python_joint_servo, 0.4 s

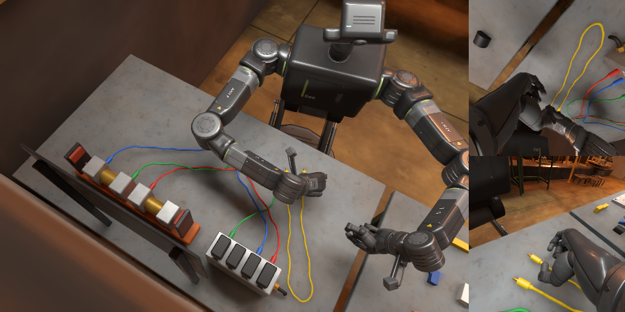R joints 91 21 -81 91 -56 81 147, 361 21 890, -40 -15 -91, -35 94 0, 15, tips 17 26 107, 17 68 108, 6 43 74, -10 41 66, -21 39 60. L joints 108 37 -89 67 -53 98 -74, 537 140 1001, -36 -86 -35, -3 -36 93, 14, tips 17 -26 107, 18 -68 108, 6 -43 74, -10 -41 66, -21 -39 60. Torso joints 197. Base. Camera 855 -111 1943, -43 -11 -90, -29 96 2
right.servo_j([1.580, 0.362, -1.418, 1.597, -0.980, 1.409, 2.562])
right.gripper.move(0.015)
right.move_thumb(0.017, 0.026, 0.107)
right.move_index(0.017, 0.068, 0.108)
right.move_middle(0.006, 0.043, 0.074)
right.move_ring(-0.010, 0.041, 0.066)
right.move_little(-0.021, 0.039, 0.060)
left.servo_j([1.883, 0.654, -1.545, 1.169, -0.917, 1.711, -1.285])
left.gripper.move(0.014)
left.move_thumb(0.017, -0.026, 0.107)
left.move_index(0.018, -0.068, 0.108)
left.move_middle(0.006, -0.043, 0.074)
left.move_ring(-0.010, -0.041, 0.066)
left.move_little(-0.021, -0.039, 0.060)
torso.move(0.197)
base.move(0.000, 0.000, 0.000)

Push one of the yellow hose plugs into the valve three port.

right.servo_j([1.546, 0.477, -1.451, 1.756, -1.061, 1.227, 2.738])
right.move_thumb(0.016, 0.026, 0.107)
right.move_ring(-0.010, 0.041, 0.065)
right.move_little(-0.021, 0.040, 0.059)
left.move_middle(0.006, -0.044, 0.073)
